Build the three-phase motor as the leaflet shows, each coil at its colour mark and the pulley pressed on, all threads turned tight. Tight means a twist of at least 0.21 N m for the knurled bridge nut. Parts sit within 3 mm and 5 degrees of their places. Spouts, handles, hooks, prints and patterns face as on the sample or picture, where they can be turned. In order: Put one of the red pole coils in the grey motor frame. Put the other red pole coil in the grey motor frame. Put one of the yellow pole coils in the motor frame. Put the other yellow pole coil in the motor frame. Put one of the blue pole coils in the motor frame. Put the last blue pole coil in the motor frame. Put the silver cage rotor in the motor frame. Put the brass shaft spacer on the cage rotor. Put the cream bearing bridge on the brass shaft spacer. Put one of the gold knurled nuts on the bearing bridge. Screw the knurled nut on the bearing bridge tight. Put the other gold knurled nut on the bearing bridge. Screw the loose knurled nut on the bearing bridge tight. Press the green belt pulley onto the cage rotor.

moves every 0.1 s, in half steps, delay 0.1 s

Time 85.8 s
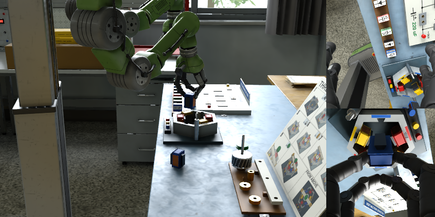C519 R524600588512596523412499548027t519479646i518522646m482504641r482494641e475563513 L509582667500600500595500470126t518574647i518426647m482426647r482574647e461543611

hold
hold
R500518500
R497538499
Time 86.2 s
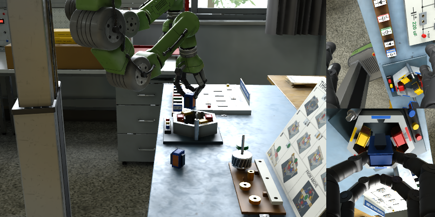C519 R524602588512597523412499548027t519479646i518522646m482504641r482494641e475564513 L509582667500600500595500470126t518574647i518426647m482426647r482574647e461543611

R496544497500502500500
R498540496t499528487i501459478
R498532496
R499522498i501459478
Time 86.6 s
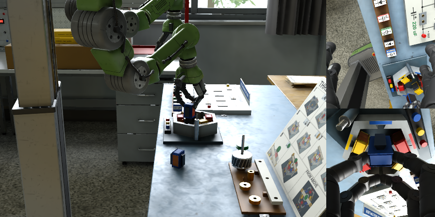C519 R524611588512597523413499549027t518479646i518522646m482504641r482494641e474566511 L509582667500600500595500470126t518574647i518426647m482426647r482574647e461543611

hold
hold
hold
hold
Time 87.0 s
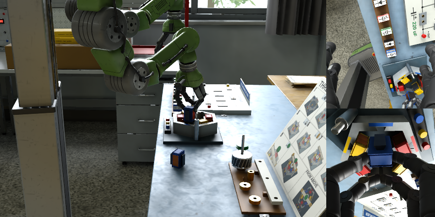C519 R524613588512597523413499549027t518479646i518522646m482504641r482494641e474566511 L509582667500600500595500470126t518574647i518426647m482426647r482574647e461543611

R498498496
hold
R496500497498502501500
R495500496498504501500
R495500496500504500500
R495502496500504500500
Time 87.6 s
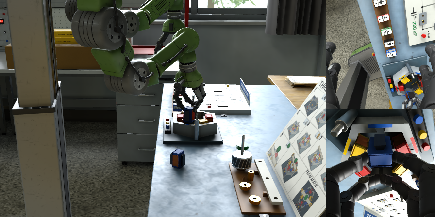C519 R524613588512597522414499550027t518479646i518522646m482504641r482494641e474566511 L509582667500600500595500470126t518574647i518426647m482426647r482574647e461543611

R495502496
R498502496
R498504496
R497506495
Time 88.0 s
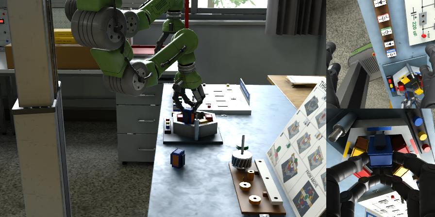C519 R524615588512597522414499551027t518479646i518522646m482504641r482494641e474566510 L509582667500600500595500470126t518574647i518426647m482426647r482574647e461543611

R497508495
R498508496
R498508496
R498508496
